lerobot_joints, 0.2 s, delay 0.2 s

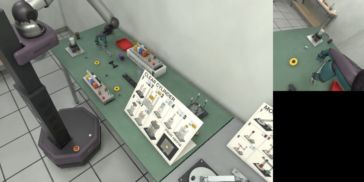R joints -1 76 -32 86 -108 -72 15, 470 -67 112, -2 -1 -100, -11 99 -1, 47, tips 15 16 125, 24 78 125, 6 78 125, -10 40 66, -21 39 60. Torso joints 900. Base. Camera -353 -1029 1009, 52 40 -75, 61 -79 0
{"j1.pos": -1.0, "j2.pos": 75.7, "j3.pos": -31.7, "j4.pos": 85.9, "j5.pos": -107.9, "j6.pos": -71.6, "j7.pos": 15.2, "grip.pos": 49, "thumb_x.pos": 14.8, "thumb_y.pos": 15.8, "thumb_z.pos": 124.6, "index_x.pos": 23.9, "index_y.pos": 78.0, "index_z.pos": 125.4, "middle_x.pos": 6.5, "middle_y.pos": 78.3, "middle_z.pos": 125.2, "ring_x.pos": -9.5, "ring_y.pos": 39.9, "ring_z.pos": 65.6, "little_x.pos": -21.0, "little_y.pos": 38.7, "little_z.pos": 59.6, "t1.pos": 899.8, "forward.pos": 0.0, "left.pos": 0.0, "turn_left.pos": 0.0}

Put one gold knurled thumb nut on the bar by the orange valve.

{"j1.pos": -6.8, "j2.pos": 75.5, "j3.pos": -26.0, "j4.pos": 79.1, "j5.pos": -86.6, "j6.pos": -53.9, "j7.pos": 45.8, "grip.pos": 50, "thumb_x.pos": 14.9, "thumb_y.pos": 15.9, "thumb_z.pos": 124.6, "index_x.pos": 23.1, "index_y.pos": 78.5, "index_z.pos": 125.0, "middle_x.pos": 6.4, "middle_y.pos": 78.8, "middle_z.pos": 124.8, "ring_x.pos": -9.6, "ring_y.pos": 39.8, "ring_z.pos": 65.6, "little_x.pos": -20.7, "little_y.pos": 38.7, "little_z.pos": 59.7, "t1.pos": 899.8, "forward.pos": -0.1, "left.pos": -0.1, "turn_left.pos": 0.0}
